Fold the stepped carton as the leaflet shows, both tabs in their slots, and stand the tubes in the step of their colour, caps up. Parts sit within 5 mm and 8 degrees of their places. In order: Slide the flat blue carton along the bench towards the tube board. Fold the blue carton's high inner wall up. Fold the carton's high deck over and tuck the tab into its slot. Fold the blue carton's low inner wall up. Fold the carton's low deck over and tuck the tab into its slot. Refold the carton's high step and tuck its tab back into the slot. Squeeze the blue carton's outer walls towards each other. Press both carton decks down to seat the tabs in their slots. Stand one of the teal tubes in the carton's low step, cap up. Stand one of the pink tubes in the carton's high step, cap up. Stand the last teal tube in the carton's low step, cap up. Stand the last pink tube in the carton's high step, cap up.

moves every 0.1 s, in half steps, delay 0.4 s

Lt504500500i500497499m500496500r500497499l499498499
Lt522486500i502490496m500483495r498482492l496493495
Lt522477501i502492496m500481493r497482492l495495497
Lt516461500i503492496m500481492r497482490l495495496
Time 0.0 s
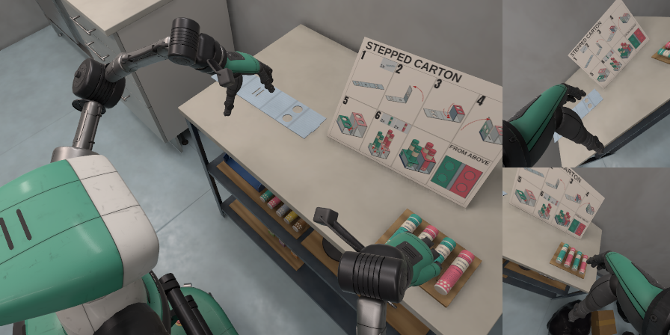C555 R545659301499600500581501558096t515488623i521606624m504606625r487607622l472604602e514658217 L484644394500600500418500442096t515512623i521394624m504394625r487393622l472396602e395638409

Lt507457495i502492496m500482490r497484488l497495496
Lt505460491m501486492r498484487l498495496
Lt505471491i501492496m501490494r499489490l498495496
Lt505485493i501493495m500493496r499493494l498495496
Lt505493496i501493495m500494497r500496497l498495495
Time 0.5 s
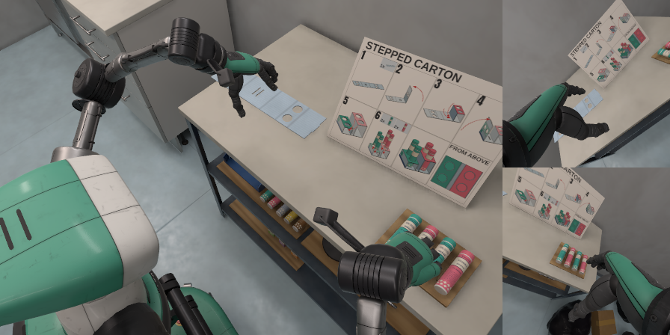C555 R545659301499600500581501558096t515488623i521606624m504606625r487607622l472604602e514658217 L484644394500600500418500442086t538480625i524387621m504371617r484371611l467391599e395638409

Lt511498495i500493495m500495497l498495495
Lt521496489i500493495m500495496l498495494
Lt523495486i500493495m500495496r500500499l498495494
Lt521493483i501493495m500495496l498495495
Lt518492480i501493494m500497497r499498497
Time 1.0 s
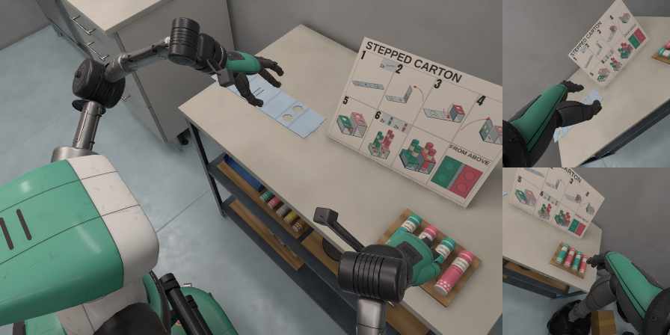C555 R545659301499600500581501558096t515488623i521606624m504606625r487607622l472604602e514658217 L484644394500600500419500442063t547444614i525377616m504354608r482355597l464383593e395638409

Rt514506501i501511495m500512498r499512496l497506496 Lt516491479i501494495r499496495l499497496
Rt523517501i502508496m500519494r498518492l496506496 Lt511490479i501494494l500499499
Rt520529501i503508496m501519493r497518491l495505497 Lt505492485i501494494
Rt512542498i502508496m501519491r497517489l496505496 Lt501496492i501494494r500499499
Rt507543493m500517490r497516488l497505496 Lt501499496i500494494
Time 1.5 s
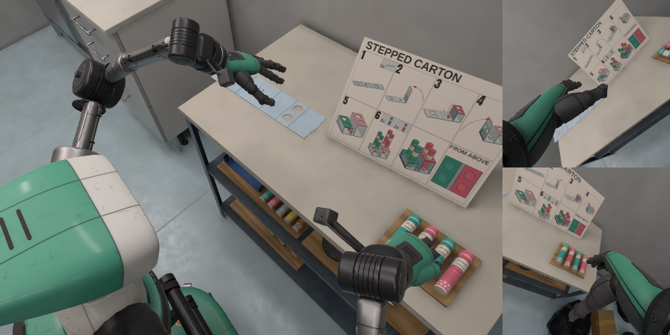C555 R545659301499600500581501558096t516488623i521606624m504607625r487607621l472605602e514658217 L484644394500600500419500442061t581434588i525369610m504347602r482356599l461377585e395638409

Rt505538490i501508496m500513492r498514488l498505495 Lt501500499i500494494l500500499
Rt505523491i501507496m500509494r499510490l498506494 Lt500501500i500494493
Rt505511494i501507495m500506496l498507493 Lt501501501i501494493l500499498
Rt505504497i501507495m500505497l497508492 Lt501502501i501495493l499497496
Rt510501495i501507495m500505497 Lt501501502i501495494
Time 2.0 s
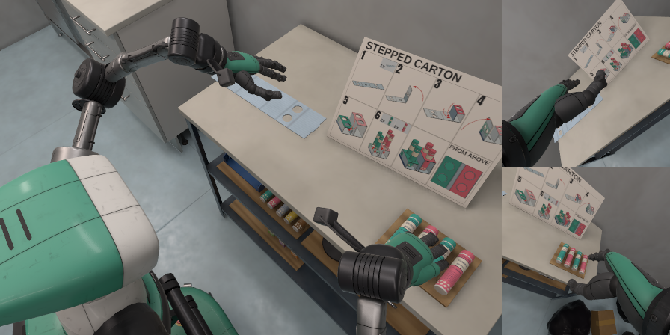C555 R545659301499600500581501558073t542540621i524617619m504639612r483637605l465613596e514658217 L484644394500600500419500442056t590426569i526363604m504347602r482353596l462376585e395638409

Rt521503489m500505497 Lt501502502
Rt523505486i500507495m500505496l499502497 Ll500499499
Rt521506483i500507494m500503497 Lt501502501i500500499
Rt518508480i501507494l499502497 Lt501501501
Rt515509478i501506494 Lt500501501 B502500503
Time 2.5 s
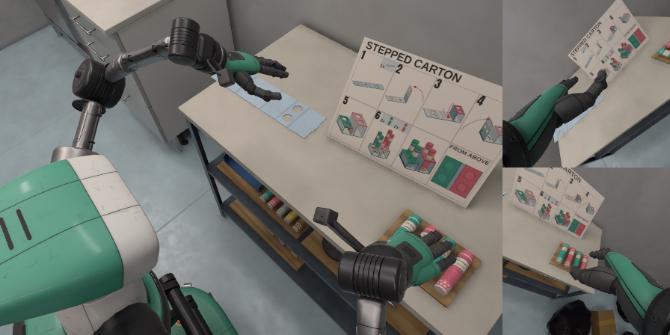C555 R545659301499600500581501558065t554557611i525626614m504649606r482645597l462623586e514658217 L484644394500600500419500442061t591427571i527356597m504347602r482353596l461376584e395638409

Rt509509481i501506494 Lt500501501i500497496 B509498512
Rt504507487i501506494 Lt500501501 B518497524
Rt501505493i501506494 Lt499500502 B526495534
Rt500503496i500506494 Li500498497 B531495542
R503502503t501501497i500506494 L503502503 B535494546
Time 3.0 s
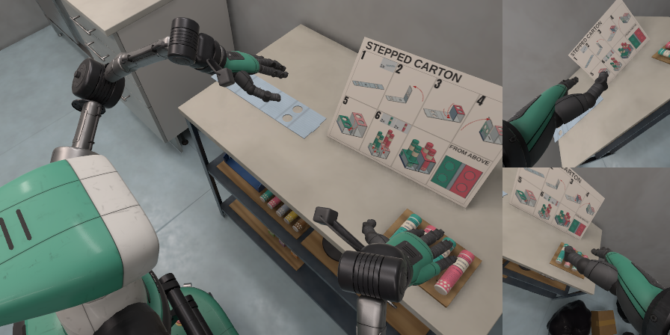C555 R545659301499600500581501559059t587569581i526633608m504653602r482645597l461623586e514658217 L484644395500600500419501442062t592429573i527358599m504347602r482353596l461375583e395638409

Ri500506494 Lt499500501 B535494548
Rt501499500i501506493 Lt499500501 B533495544
Rt501498501i501505494 Lt499500501 B527496538
Rt502498501 Lt499500501 B521497528
Rt501498502i500503496 Lt499500500 B512497517
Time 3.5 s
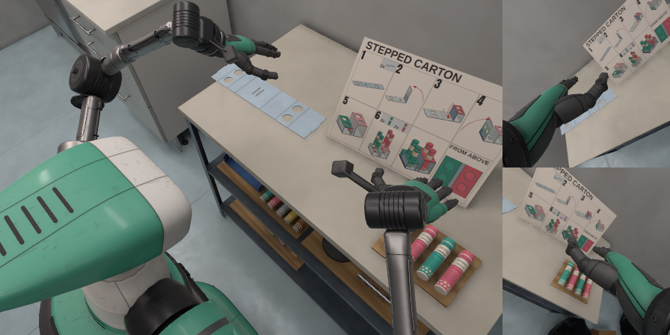C555 R555659328499600500572501569056t589575569i526639603m504653602r482645597l461623586e533658237 L482644412500600500427500431063t591430575i526356597m504347602r482353596l461375583e392638413

Rt501498502 Lt500499499
Rt501498502 Lt500498498
Lt500498497
Rt501499502 Lt501498496
Rt501499502 Lt501498496
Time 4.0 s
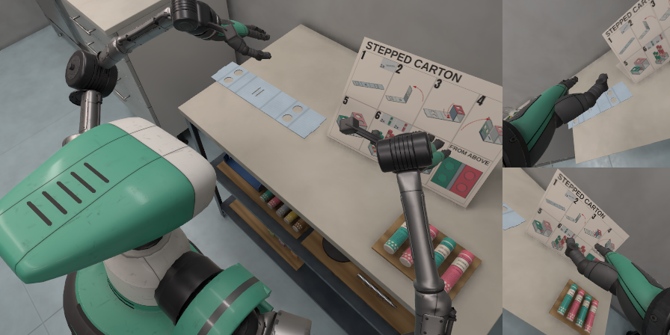C555 R559659349499600499565501576061t591573571i527644596m504653602r482645597l461623585e549658259 L478644425500600500435500424063t589430576i526357597m504347602r482353596l461375583e388638417

Lt500498497
Rt500499501 Lt501499498
Rt499499501 Lt501500499
Lt501501500
Rt498501502 Lt501502501
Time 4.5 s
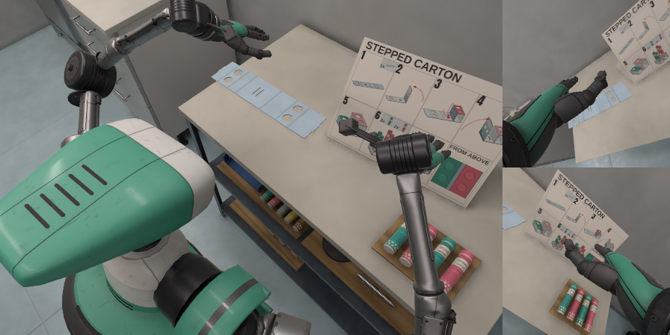C555 R559659348499600499565501576063t593570574i526644597m504653602r482645597l461623585e549658259 L478644425500600500435500424060t590426571i526357597m504347602r482353596l461375583e388638417

R499500502t497501502 L499500502t501502501
R486504518493492504500 L485506516496508507500t501502502
R468512538483484508500t498500502 L469514534491518514500t501502502
R444526567480482511500t498500502 L454534558488524517500
R428538587482484510500 L446554575488524517500t500501502
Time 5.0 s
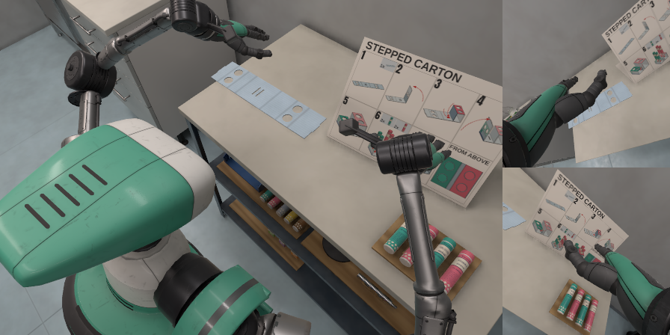C555 R559659348499600499565501576063t591570576i526644597m504653602r482645597l461624585e549658259 L478644425500600500435500424060t592427570i526357597m504347602r482353596l461375583e388638417

R420546597485486508500 L441568580490520517500
R420548597487488507500t500500499 L442570577493518514500t499500502
R420548595489488507500t501501497 L444570577493516512500t498500502e463526499
R420550595489488507500t501502496 L446572577493516512500
R422552595489490507500t501503495 L447572578495514512500t498500502
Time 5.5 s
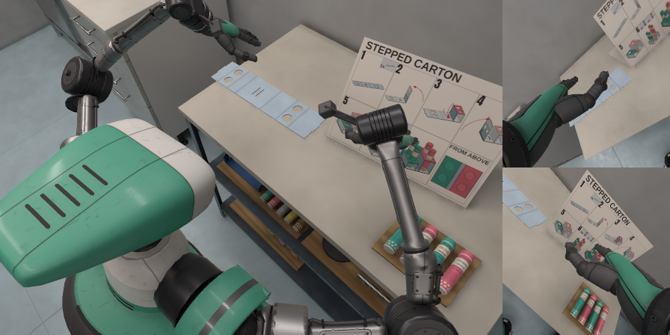C555 R547665362493599486555516582063t588571578i526644597m504653602r482645597l461624585e551658274 L467652436487599493424486436063t593430573i526357597m504347602r482353596l461375583e383643418

R422554597489490507500t501503495 L449576578495514512500t497499502
R422552597491490506500t501502496 L451576578495514512500
R422554597491490506500t501501497 L450576576493516512500t498500502
R424556594491490506500t501500498 L450574576493516512500
R424556596489488507500t501499499e433494588 L453574577493516512500t499501501
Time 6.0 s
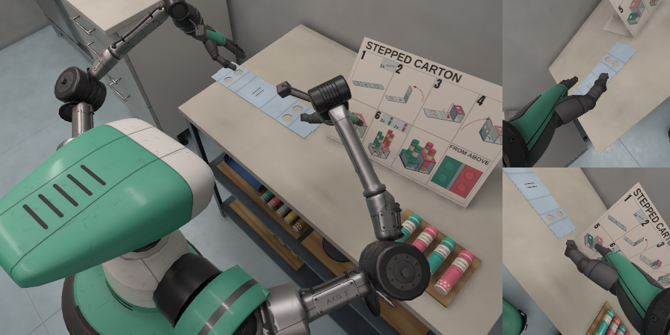C555 R526678385490596474545528585060t589573573i526644597m504653602r482645597l461624584e547659301 L453670456476596489418474449063t590430576i526357597m504347602r482353596l461375583e375651418

R428560595487486507500t501498501e420490589 L455578579493518514500t499501501
R434560594487486507500 L458578576492522516500t500500499
R450556576486484510500 L468560563492522516500t501499497
R469544553486484510500t501499502e411492556 L480540544493520514500t501497495
R490526525491490506500t501499502 L492518520496512509500t501497494
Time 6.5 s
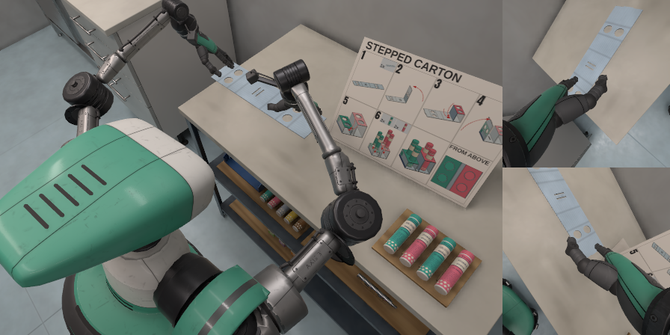C555 R506692409488592463535539585060t590574569i526644596m504653602r482645597l461624584e532660325 L440690475464592486416461462063t587430579i526356597m504347602r482353596l461375583e377656419

Rt501499502 L499504506t500496495
Rt501498502 Lt500497496
L500498500t500498497
Lt501500498
Rt500499502
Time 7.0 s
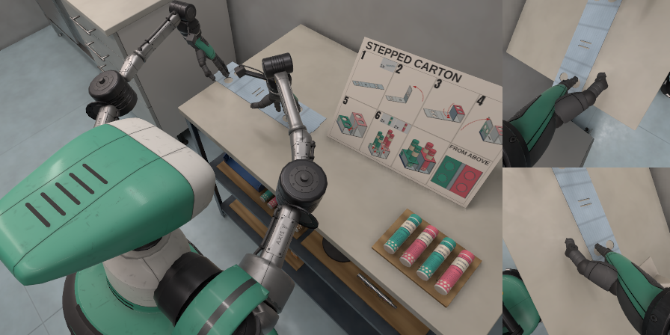C555 R497703422487586451523551583062t592572572i526644596m504653602r482645597l461624584e510658342 L433702487452587486416450478060t588427573i526356597m504347602r482353596l461375583e392658421

R500500500t499500502 L500500498t501502501
R500512502 L501510496502500501500t501502501
R500526502502500500500t498500501e504502499 L503524495t501502501
R502532500t498500501e509504496 L500532498t501501502
R503526497t497500501e511506495 L496528501
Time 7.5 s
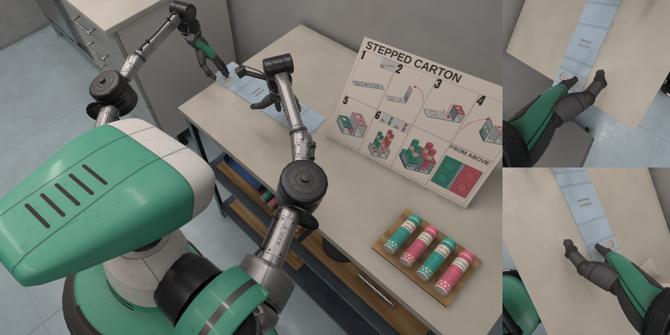C555 R497703422487586451523550583064t593570575i527644596m504653602r482645597l461624584e510658342 L433702487452587486416450478059t589425569i526356597m504347602r482353596l461375583e393658421

R503518497 L496518501t501501502
R501510498t498500502 L498510500t501502501
Lt501502501
L500502500t501501501
Rt500501499 Lt500500501m500500501
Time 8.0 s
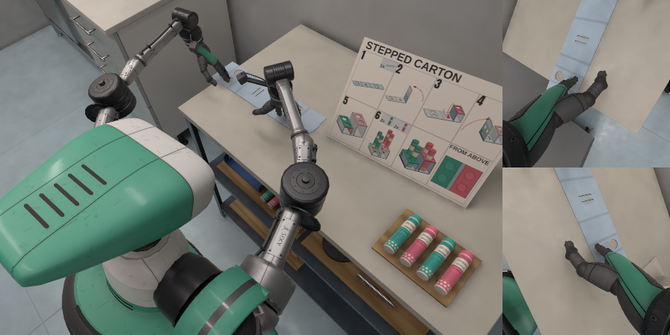C555 R497709422487587452523550584063t589570576i527644596m504653602r482645597l461624584e511659341 L433707487451586487417450477061t591427572i526356597m504347602r482353596l461375583e391661421

Rt500502497m499499500 L500500500500502500500t500500501m499502503
Rt500503495 Lt500501501m499502503
Rt500503495m499498501
R503500497t500503495 L497502503m500501501
R506500492t500502496m500499502 L493502506t499500501m501500500
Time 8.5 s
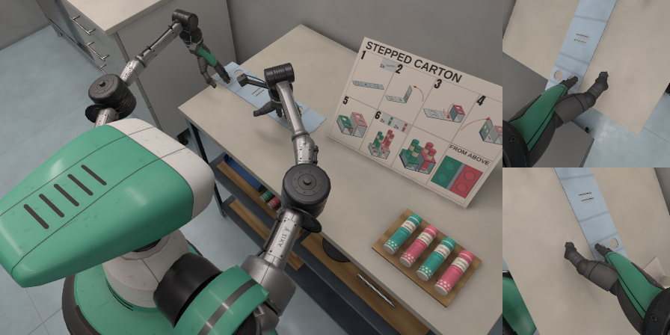C555 R498710422487587452523549584063t588571577i527644596m504654602r482645597l461624584e512660341 L433708487452587487416450477063t592429573i526356597m505347602r482353596l461375583e391661421

R505502485t501501497m501496506 L484502502m501499499
R490502476m501494508 L475500490t499499500m499500498
R475500465m501495506 L466500471m497498497e433498493
R463500449t501499501m501496504 L460500452t499499499m497499498
R464502437t501498501m501499501 L462500437498498500500t500499499m498502502
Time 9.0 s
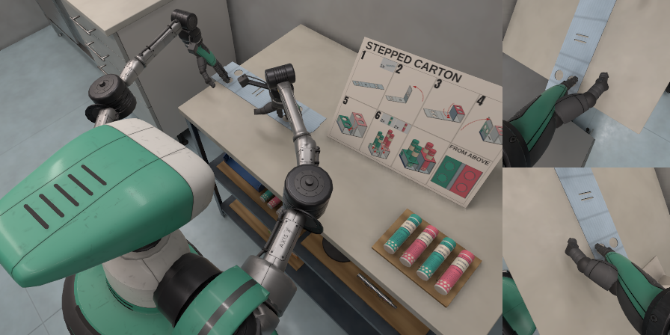C555 R498710421487587452523549584059t588575570i527644596m504653602r482645597l461624584e513660340 L433708488452587488416451478064t591430575i526356597m506346602r482353596l461375583e391661421

R473502430497498503500t501498501m500501498 L475500428t500499498m500505506
R491500426t501498502m499503496 L490500424t500499499m502508509
R507500426m497503496 L504500423498498500500t500499499m504508510
R520500427498500500500m497501497 L515500424t500499499m506507508
R529500431t501499502m497499500 L526502428m507504504
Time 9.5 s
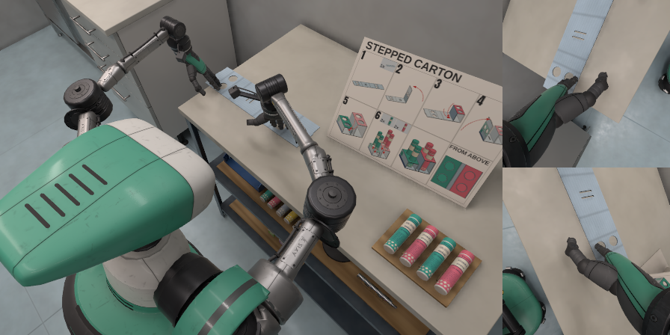C555 R492710410488587453523548584059t590574570i527644596m506652604r482645597l461624584e523661334 L424709478452587488416450478063t590429574i526356597m502345599r482353596l461375583e375662419

R534498434m498497503 L533504431m507499499
R539500437m500496506 L538504433499500502500m505494493
R543500438t501499501m502496506 L542504435t500501500m502492489
R545500438498498500500m503498504 L545502438t500501501m497494492e512494505
R547500439m503499502 L547500439m493496493
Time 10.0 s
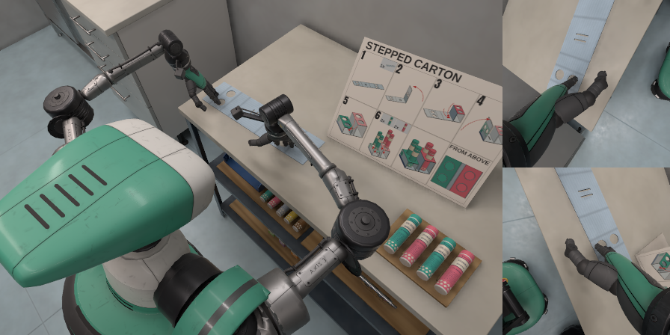C555 R496710392488587452522549584063t591572572i527644596m503655599r482645597l461624584e536663321 L428708459453587488416451476059t590427572i526356596m506351607r482353596l461375583e362662414

R547502439m501500500 L547498439m490500499
R548502441m498501498 L547500439t500501501m496503504
R548500441m495506492 L548500441m501504506
R545500446498500499500t499500500m493506492 L545500446498498500500m504503505
R538500454m493505492 L536500454m507504506
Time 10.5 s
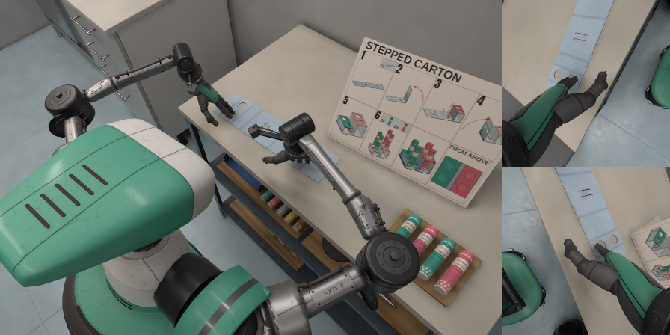C555 R507710377488587452521549585063t592570574i527644596m507653603r482645597l461624584e545664304 L438709443452587488417450476064t590428573i526356596m504342595r482353596l461375583e363662415

R526500469t499500501m499501498 L525500467t499499500m509505506
R513500485t499501501m503498502 L511502485m509506507
R501498498t499500501m506500499 L504500493t500499499m507506505
R493494506m508504495e498490511 L504496493t500499499m503501500
R490482511m507505492 L508486490t500499499m499496494
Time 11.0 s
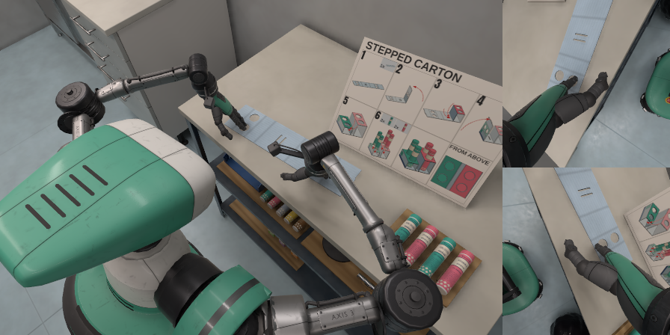C555 R518710364488587452521549584065t591571574i527644596m500658596r482645597l461624584e550664288 L449708430452587487417450476063t590429574i526356596m504346602r482353596l461375583e369662417

R492464508t499501500m502504494 L507468494t500499499m492494492
R495462503t499501499m497500500 L503462497m493496496
R498476500m495499502 L501474498m497500501
Rt500501498m496498502 Lm501502503
Rt500502498m498499502 Lt501501500
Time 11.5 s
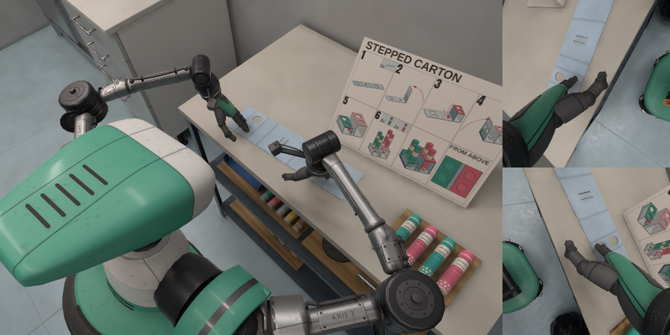C555 R518708364488587452521550584065t590571575i527644596m510658596r482645597l461624584e550663287 L452707428452587487417450476061t590427573i526355596m509347602r482353596l461375583e371662418

Rt500502498m500497503
R500498500500502500500t500501498 L498500500i500499499
R502492500500516500500t501500498 L499496502500506498500t500501501
R504484501500536500500 L499494506500510498500t500501501
R510478500500558500500 L501492506499514496500t500501501i500501500
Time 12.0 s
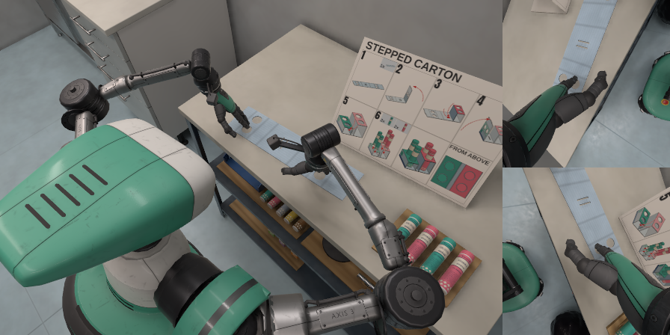C555 R517704364488587452521550584062t589573573i527644596m504656599r482645597l461624584e550661288 L452702427452587486417450476062t591427572i526355596m504346601r482353596l461375583e372661418

R514472499500574500500t500499501 L505492505499516496500t500500501
R522468497500588500500t500499501 L513492501499518496500i500501501
R526468496500596502500t500499501 L518492496499518496500t500500501e513492503
R532470495500602502500t500499501 L523492493499518496500i500501501
R535470492500602500500 L527492492501518496500
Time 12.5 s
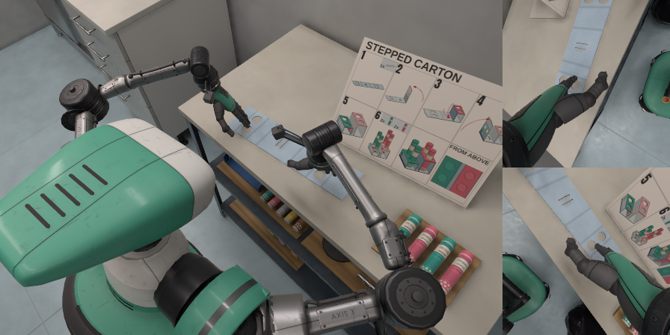C555 R518700364475587457545550574060t590573570i527644596m505653602r482645597l461624584e550660288 L452701428453587490414451483063t591429573i526356596m504346602r482353596l461375583e372661418

R537474491498604500500t500500501e501482485 L532492488501520496500
R538478489498602500500t500500501e498466484 L536494485499518496500t500500499
R540482486500602500500t500500501e498468482 L539494483499518496500
R541484484500602500500e497468478 L539496483499516496500
R543488484500604500500e496474484 L539496483499516496500t500499499
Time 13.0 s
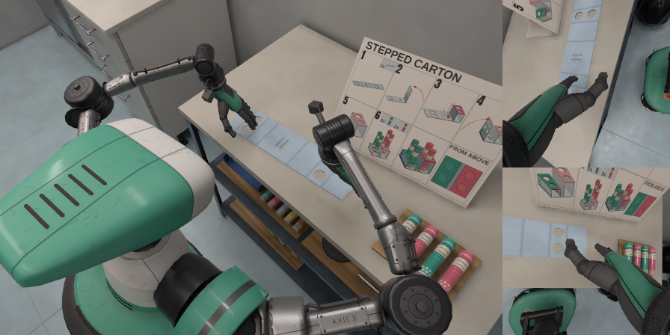C555 R525693364451587491585550515062t590572572i527644596m505653602r482645597l461624584e550657284 L458700428454589497411454497062t591429574i526357597m504346602r482353596l461375583e376660419

R543488482500604500500e497480486 L539498483499516496500
R542494480500604500500 L539500483499516496500
R540498480498602500500t500500499 L539500481499516496500
R541500482498602500500 L539500483499514496500
R539502481500604500500t500501499 L539502483499514496500
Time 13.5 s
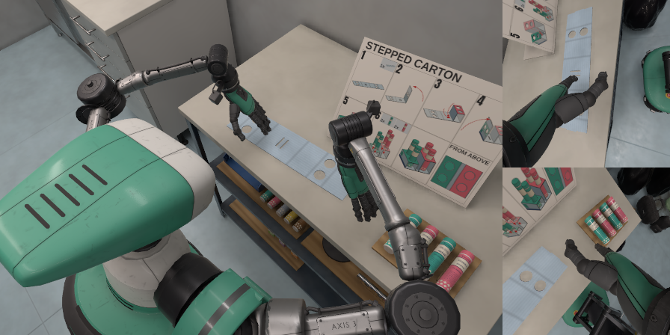C555 R536689363463587533564550442062t590572573i527644596m505653602r482645597l461624584e550649280 L468698424457590503410457511062t591428573i526357597m504346602r482353596l461375583e384660421

R537504481500604500500e500498490 L539502483499514496500t500501500
R535508483500602500500e500498490 L539502483499516496500t500501501
R534510486500602500500e500498498 L539504483499516496500
R532514488500604500500t501500500 L539506484499516496500
R531516491500604500500 L540504486501516496500t500500501
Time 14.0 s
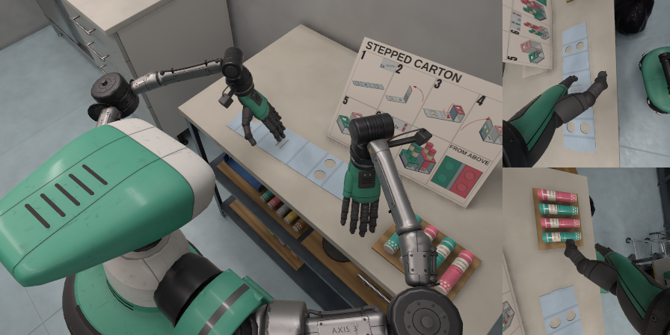C555 R548689359503587549494549413061t590572572i527644596m505653602r482645597l461624584e550649277 L478699420461592508411460523061t591428572i526357597m504346602r482353596l461375583e393660421

R529522493500604500500t501499500 L538508485499516496500
R528524497500602500500t501499500 L538508487499516496500
R527526500500602500500 L537510489499518496500
R526528504500602500500t500499501e500504502 L534512494501518496500t500500499
R525530509500602500500t500499501e499500506 L530514495499518496500e525502494
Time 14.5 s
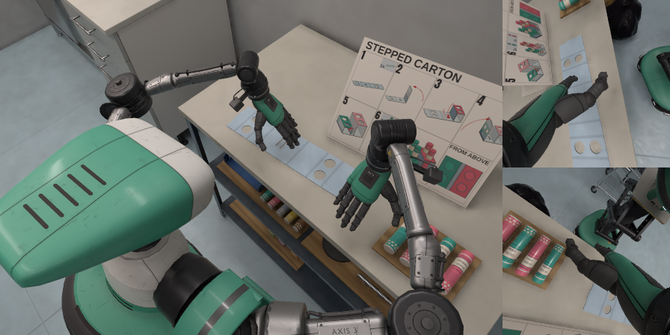C555 R557692355541587527428549451061t591573572i527644596m505653602r482645597l461624584e550650276 L488700416465593513414463536062t591429574i526357597m504346602r482353596l461375583e403661421

R523530511500596500500t500499501e502510508 L524516498499518496500
R521528511500586500500t500499501 L521516503499518496500t500499499
R519526510500570498500 L514518505499516496500
R515516511501554498500t500500501 L510508506499512496500
R505512505502532500500t499500501
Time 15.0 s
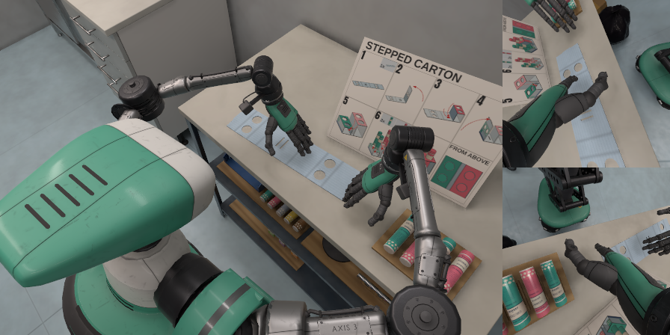C555 R564699354547587485417549525063t592571573i526644596m505653602r482645597l461624584e550651277 L497703414470594517420465549062t591429573i526357597m504346602r482353596l461375583e411663419

L500502500
Lt500501500
R500498500
Rt499501500 Lt500501501
R500504500 L500506500t499500501
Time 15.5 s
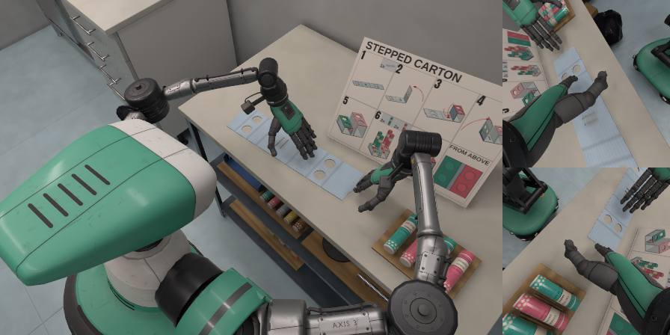C555 R568705356535587464439550562063t591571574i527644596m505653602r482645597l461624584e551654279 L500706415474595519425468557061t591428572i526357597m504346602r482353596l461375583e414665419

R500516502500498498500t500501499 L500520500t499500501
R500526502 L500530500e498506499
R500526500t500501498 L499528502
R498520500t500501498 L499520502
R498516500 L493520504t500499500
R497508503t500501499 L491522504t500499499
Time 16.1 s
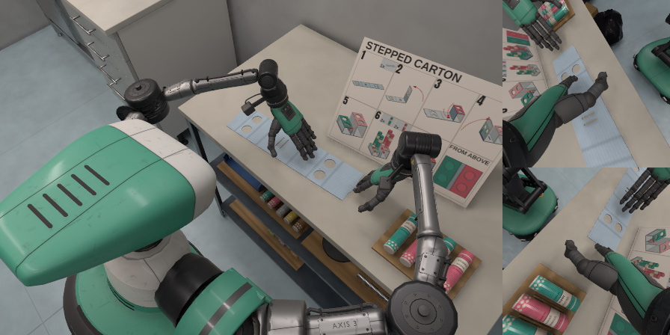C555 R568706356535587465439550561062t590572574i527644596m505653602r482645597l461624584e551654279 L500708416474595519424468557062t590428573i526357597m504346602r482353596l461375583e414665419

R493508506m499500500 L491532506m500502502
R490506509m498501500 L493536506t501500498m500505506
R489506513t501499500 Lt501500498m500510511
R491504513 L498524500
R494504510t501499501m500505494 Lm500512514
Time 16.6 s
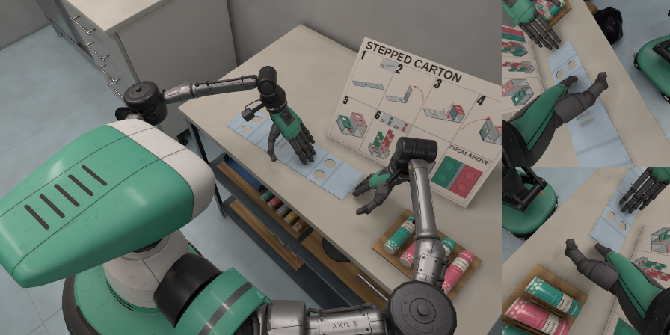C555 R568710356535587465438550561061t590573572i527644596m505653602r482645597l461624584e551655279 L499714416475595519424468557062t590428573i526357597m504344599r482353596l461375583e412667419

R496500507t500499501m501506492 Lm500510512
R497494507t500499501m502506492 Lt500500501
R497486507m503506493
R497476507t500499502m504506493 Lt500501501
R496468507 L498520500508500515500t500501501
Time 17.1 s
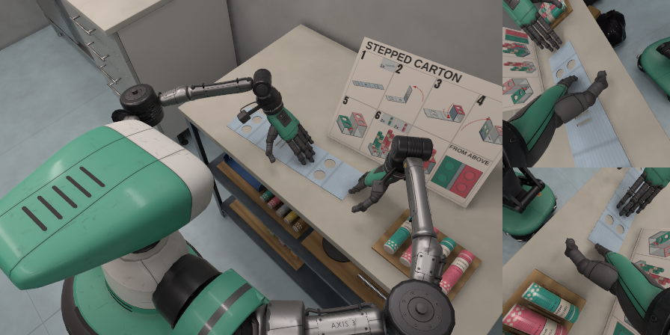C555 R565710358535587466438549562059t591572572i527644596m503649608r482645597l461624584e550655280 L499716417480596517423473558063t590427571i526357596m504342596r482353596l461375583e409669419

R494464508 Lt500501501m498510512
R492464508 Lt500500501
R490462511m503506493 Lt500500501m497511513
R491460513t500500499m502506493 Lm497512514
R491464513 Lm496513514
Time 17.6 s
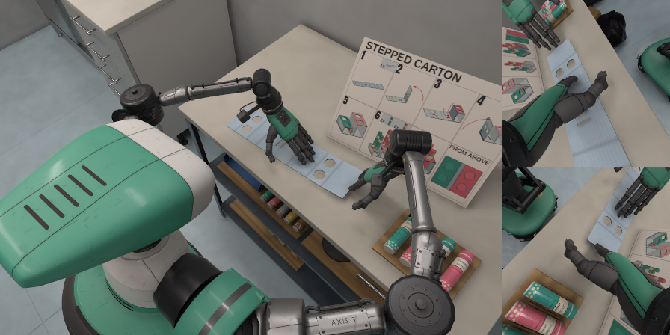C555 R565705358536586464439551561060t591571574i527644596m505647609r482645597l461624584e550654282 L499716417480597517423474558064t591428572i526357596m505342596r482353596l461375583e409670419

R490466511t500501499m501506493 L498520500m496514515
R489466513t499502499m500506493 Lm497515516
R490472511t500501499m499506493 Lm497514515
R497486507t500501499m499506493 Lt500500499m498514515
Rt500500499m499506493 Lm499514515
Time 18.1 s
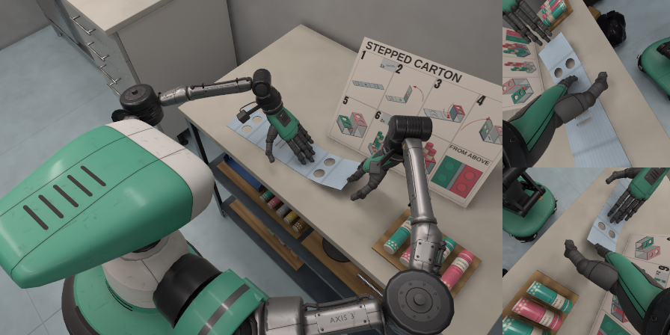C555 R563697360536586464439551561059t591571574i527644596m505647610r482645597l461624584e550650284 L499716417480597517423474558064t591428573i526357596m504342596r482353596l461375583e409670419

Rt500500499m500506493 Lm500514515
Lt500499500
Rm500501498 Lm501514515
Rt500500501
Rm500498502 Lt501501499
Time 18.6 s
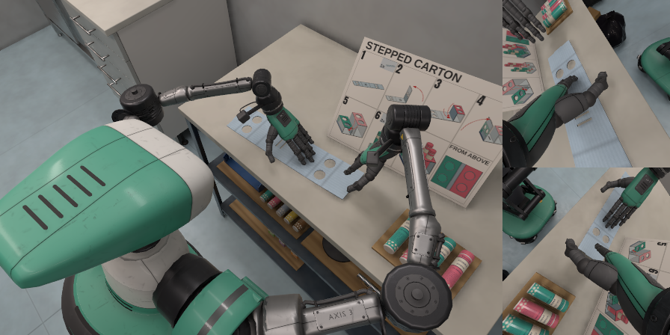C555 R561691362536586465439550561061t591572572i527644596m505652604r482645597l461624584e549649285 L499716417480597517423474558063t590428573i526357596m504343597r482353596l461375583e409670419

R505504503t500499501
Lt501501500m499514515
Lt500500501
Rt500500501 Lm498513514
Lt500501501m497513514
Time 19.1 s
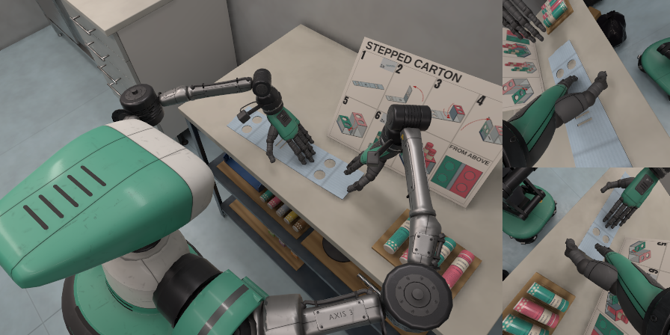C555 R561691362536586465439550561062t591572572i527644596m504655600r482645597l461624584e549649285 L499716417480597517423474558063t591428573i526357596m505343597r482353596l461375583e409669419

R504504499
R521522483503500503500 Lt500501501
R541544466508500508500t501500499
R546572460511502510500
R538588468511500510500
R521584483509500510500t501500499 Lm499513514
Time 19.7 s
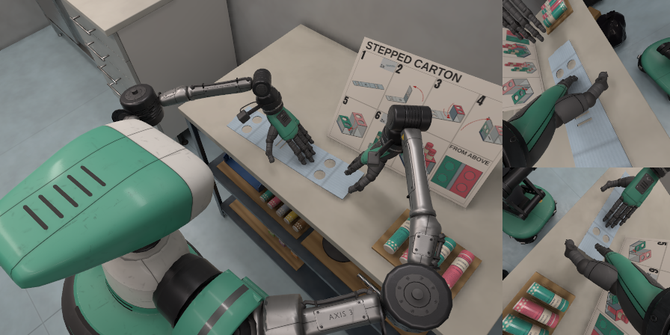C555 R561692362536586465439550561062t591572574i527644596m504653602r482645597l461624584e549649285 L499716417480597517423474558064t592429573i526357596m504343597r482353596l461375583e409669419

R509566496508500508500
R501542504 Lm500513514
R497524507 Lt500499499
R494512508t500499501
R492508510
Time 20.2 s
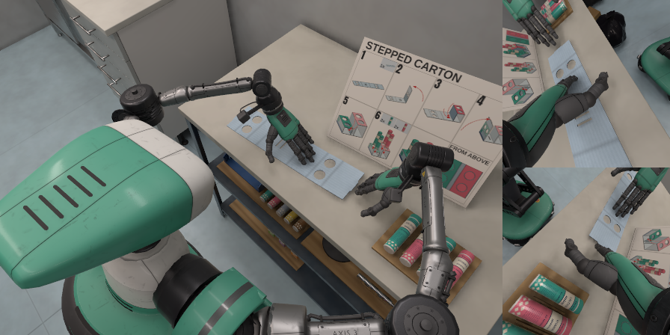C555 R569710354528592472435540565062t592572573i527644596m504653602r482645597l461624584e551657275 L499716417480597517423474558065t591429574i526357596m504343597r482353596l461375583e409669419

R493506512 Lt500499499
R493506512t499500501
R494502510
R494500508t499500501 Lm500512514
R496498507500498502500t499500502m500503497 Lt500501501
